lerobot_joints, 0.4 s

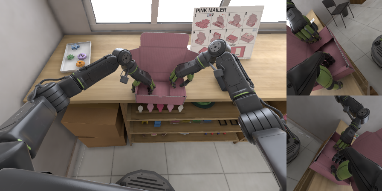R joints 55 17 -34 61 75 -93 -70, 549 -104 875, 0 2 -100, -9 100 2, 17, tips 16 41 118, 21 73 126, 4 72 125, -12 73 122, -28 75 109. L joints 59 25 -63 72 80 -70 -45, 528 81 822, -1 11 -99, -14 98 11, 69, tips 15 -4 125, 21 -88 125, 4 -87 125, -12 -82 122, -27 -84 109. Torso joints 409. Base. Head 8 53. Camera 89 14 1370, 60 8 -80, 14 -99 0
{"right_j1.pos": 55.4, "right_j2.pos": 16.6, "right_j3.pos": -34.0, "right_j4.pos": 61.0, "right_j5.pos": 74.8, "right_j6.pos": -92.7, "right_j7.pos": -69.6, "right_grip.pos": 17, "right_thumb_x.pos": 16.2, "right_thumb_y.pos": 41.1, "right_thumb_z.pos": 118.0, "right_index_x.pos": 20.8, "right_index_y.pos": 72.9, "right_index_z.pos": 125.7, "right_middle_x.pos": 3.7, "right_middle_y.pos": 72.3, "right_middle_z.pos": 125.3, "right_ring_x.pos": -12.4, "right_ring_y.pos": 73.3, "right_ring_z.pos": 121.7, "right_little_x.pos": -27.6, "right_little_y.pos": 74.9, "right_little_z.pos": 109.4, "left_j1.pos": 58.9, "left_j2.pos": 24.9, "left_j3.pos": -62.9, "left_j4.pos": 72.4, "left_j5.pos": 80.4, "left_j6.pos": -70.3, "left_j7.pos": -45.4, "left_grip.pos": 72, "left_thumb_x.pos": 14.5, "left_thumb_y.pos": -3.7, "left_thumb_z.pos": 124.7, "left_index_x.pos": 20.5, "left_index_y.pos": -88.1, "left_index_z.pos": 125.0, "left_middle_x.pos": 4.1, "left_middle_y.pos": -87.1, "left_middle_z.pos": 124.9, "left_ring_x.pos": -12.4, "left_ring_y.pos": -81.9, "left_ring_z.pos": 121.6, "left_little_x.pos": -27.4, "left_little_y.pos": -83.6, "left_little_z.pos": 109.3, "t1.pos": 409.2, "forward.pos": 0.0, "left.pos": 0.0, "turn_left.pos": 0.0, "pan.pos": 8.1, "tilt.pos": 52.9}

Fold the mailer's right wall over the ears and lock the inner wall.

{"right_j1.pos": 52.3, "right_j2.pos": 16.8, "right_j3.pos": -34.8, "right_j4.pos": 58.1, "right_j5.pos": 73.2, "right_j6.pos": -89.9, "right_j7.pos": -73.3, "right_grip.pos": 67, "right_thumb_x.pos": 15.1, "right_thumb_y.pos": -7.9, "right_thumb_z.pos": 123.4, "right_index_x.pos": 20.9, "right_index_y.pos": 72.0, "right_index_z.pos": 125.7, "right_middle_x.pos": 3.5, "right_middle_y.pos": 72.3, "right_middle_z.pos": 125.5, "right_ring_x.pos": -12.4, "right_ring_y.pos": 73.6, "right_ring_z.pos": 121.7, "right_little_x.pos": -27.5, "right_little_y.pos": 74.5, "right_little_z.pos": 109.4, "left_j1.pos": 58.7, "left_j2.pos": 24.0, "left_j3.pos": -64.4, "left_j4.pos": 71.1, "left_j5.pos": 78.8, "left_j6.pos": -70.5, "left_j7.pos": -45.1, "left_grip.pos": 62, "left_thumb_x.pos": 14.8, "left_thumb_y.pos": -4.9, "left_thumb_z.pos": 124.9, "left_index_x.pos": 20.6, "left_index_y.pos": -89.0, "left_index_z.pos": 125.8, "left_middle_x.pos": 4.1, "left_middle_y.pos": -89.3, "left_middle_z.pos": 125.9, "left_ring_x.pos": -12.4, "left_ring_y.pos": -89.9, "left_ring_z.pos": 121.6, "left_little_x.pos": -27.4, "left_little_y.pos": -87.6, "left_little_z.pos": 109.3, "t1.pos": 408.0, "forward.pos": 0.0, "left.pos": 0.1, "turn_left.pos": 0.0, "pan.pos": 8.2, "tilt.pos": 52.8}
